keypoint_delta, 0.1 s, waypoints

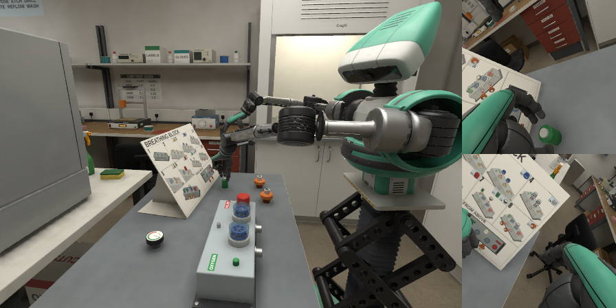R 16 245 1141, 0 100 0, -99 0 11, 96, tips 15 -12 123, 21 106 124, 4 106 125, -13 107 122, -28 104 102. L -22 383 967, 2 100 0, 38 0 -92, 40, tips 15 -20 124, 24 -74 125, 6 -75 125, -10 -40 66, -21 -39 60. Base. Camera 438, 0 28 96, 100 -1 0

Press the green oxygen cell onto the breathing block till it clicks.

R500499499t500500500 L500517501496499507503499491t500495500i500505500m500504500r500500500l500500500 B500500500
